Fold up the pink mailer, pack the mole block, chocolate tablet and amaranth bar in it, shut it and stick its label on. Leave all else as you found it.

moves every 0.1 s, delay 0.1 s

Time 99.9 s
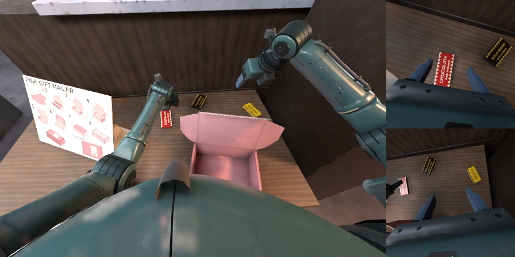C552 R550582368492587549598498518074e604566294 L465630384490585552599501517083e450593283 E495552

hold
hold
hold
hold
hold
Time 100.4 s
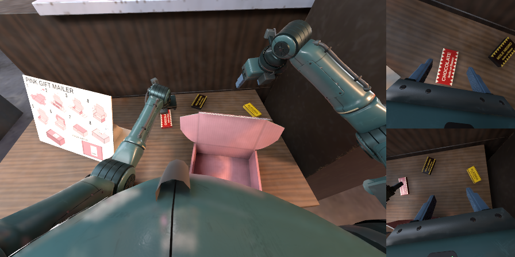C552 R550582368492587549598498518074e604566294 L464631384490585552598500518083e450592283 E495552

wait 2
R509501508508500500500 L499513503500501500500
R518502517516500500500 L497527505
R524503521519500500500 L496534504
R523502521519500500500 L498533503
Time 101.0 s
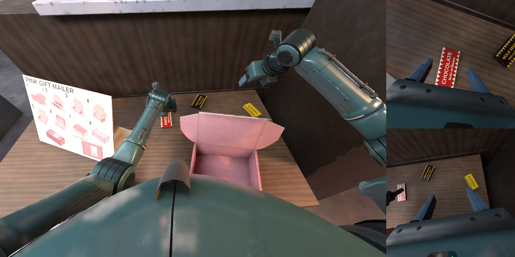C552 R556582374492577564598495518074e609567288 L463640385490585552598500517083e450592284 E495552

R523503522519500500500 L499527501
R524505523519500499500 L500518500500501500469
R526509526519500499500 L500508499
R526514528519500499500
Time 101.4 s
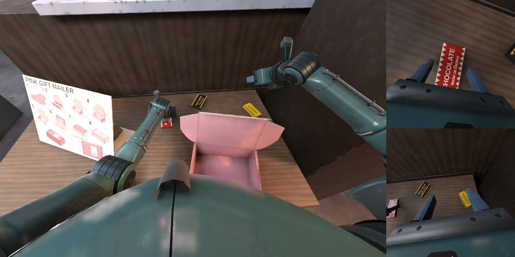C552 R566584384493557582598490516074e614570280 L463648386491585552599500517072e450591285 E495552

R525526528517499499500 L500500500
R524535526514498498500
R529538522507497497500
R534536518500496497500 L500498500
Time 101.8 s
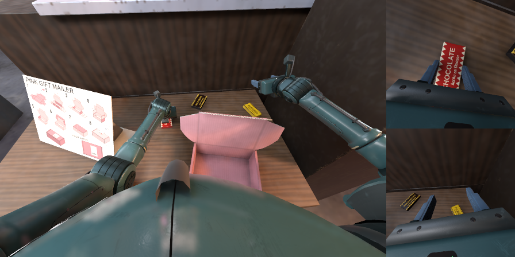C552 R577597395492541591597484516074e612575277 L463648386491585552599500517055e450591285 E495552

R533538514492495498500 L500488500500500500496
R525541511487494498500 L500477500
R510540508484495498500 L500473500
R497539504483495498500 L500476500
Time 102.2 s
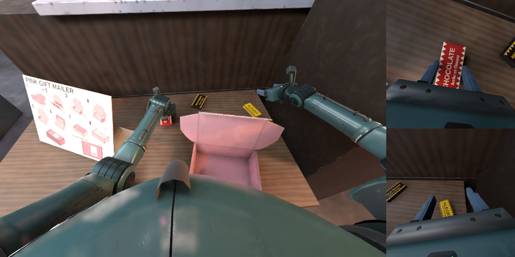C552 R587614401486555583595485526074e612569284 L463640386491585552599500517055e449592284 E495552

R487537501482495498500 L500485501
R485533500482495499500
R488521500487496500500 L500500500
R493510500493498500500
